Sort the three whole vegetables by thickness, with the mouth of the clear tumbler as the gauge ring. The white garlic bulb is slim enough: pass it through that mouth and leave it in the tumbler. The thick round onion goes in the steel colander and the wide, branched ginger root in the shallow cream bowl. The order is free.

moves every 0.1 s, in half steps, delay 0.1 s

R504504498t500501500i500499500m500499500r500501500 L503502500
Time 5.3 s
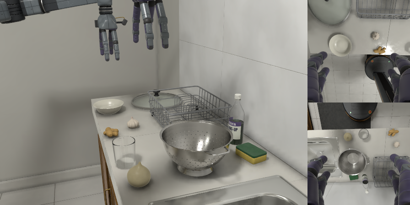C518 R497528483500600500472500596151t522413676i522587676m478587676r478413676e451480390 L449554593500600500528500404151t522588676i522412676m478412676r478588676e346503594

R501514496500496500500t500509500i500491500m500491500r500509500
R498532489500490500500t500512500i500488500m500488500r500512500
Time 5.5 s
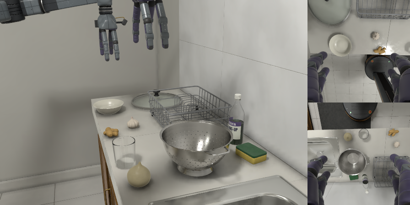C518 R497528483500600500472500596151t522414676i522586676m478586676r478414676e451480390 L449554593500600500528500404151t522588676i522412676m478412676r478588676e345503594

R497554480500480500500t500510500i500489500m500489500r500511500
R494572471502474501500t500507499i500490499m500490499r500510499
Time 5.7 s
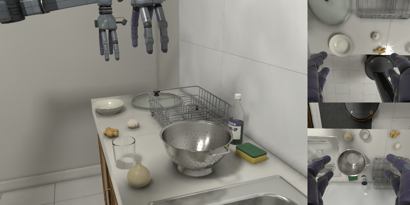C518 R496532481501600500467500594134t522423676i522577676m478577676r478424676e451481388 L448554594500600500528500404151t522588676i522412676m478412676r478588676e345503594

R490588466502468501500t500505500i500489500m500489500r500511500
R488598462499464502500t500505500i500489500m500489500r500511500
